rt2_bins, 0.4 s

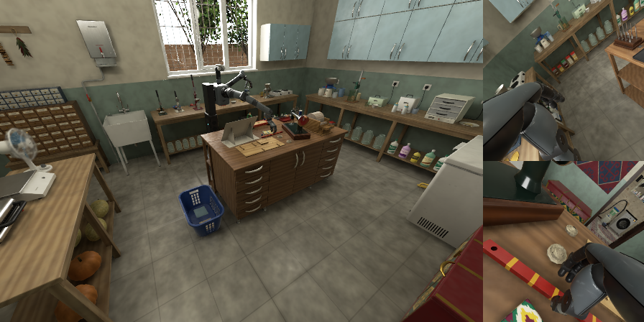R 381 -765 46, 1 -1 -100, 1 -100 1, 34, tips 17 21 123, 26 72 124, 6 72 125, -13 40 66. L 618 174 410, 0 0 -100, -100 0 0, 96, tips 17 13 122, 29 -106 123, 6 -107 125, -18 -107 121. Base. Camera -948 -2326 895, 41 74 -53, 86 -50 -2

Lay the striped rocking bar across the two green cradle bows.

0 125 130 106 127 129 126 164 128 128 128 128 128 128 128 128 128 128 128 128 128 128 128 128 128 128 0 128 128 128 128 128 128 128 128 128 128 128 128 128 128 128
